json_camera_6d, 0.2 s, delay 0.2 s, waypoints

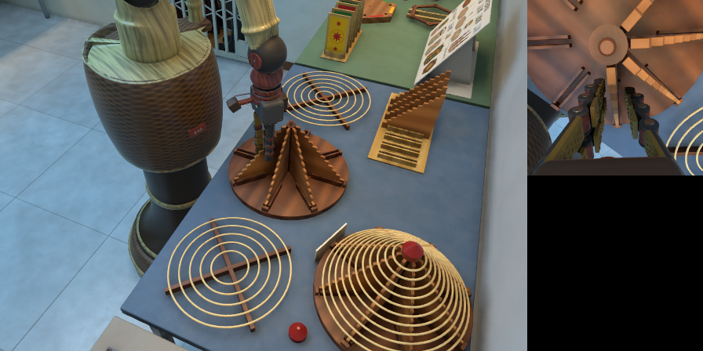R 7 -67 1036, 0 68 74, 36 69 -63, 24. Base. Camera 825, 0 -68 -73
{"arm": {"position": [0.007, -0.067, 1.036], "rotation": [0.932, -0.266, 0.246, 0.362, 0.688, -0.629], "gripper": 0.024}, "base": [0.000, 0.000, 0.000]}

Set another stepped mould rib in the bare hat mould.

{"arm": {"position": [0.008, -0.083, 1.018], "rotation": [0.931, -0.273, 0.244, 0.366, 0.681, -0.634], "gripper": 0.023}, "base": [0.000, 0.000, 0.000]}
